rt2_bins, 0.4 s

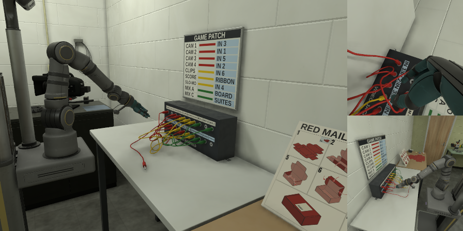R 501 79 152, 56 -55 -62, 66 75 -8, 17, tips 13 19 105, 13 60 106, 5 36 62. Base. Camera -21 -1065 459, 50 83 -24, 86 -51 1

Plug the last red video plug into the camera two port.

0 102 69 132 136 116 50 202 128 128 128 128 128 128 128 128 128 128 128 128
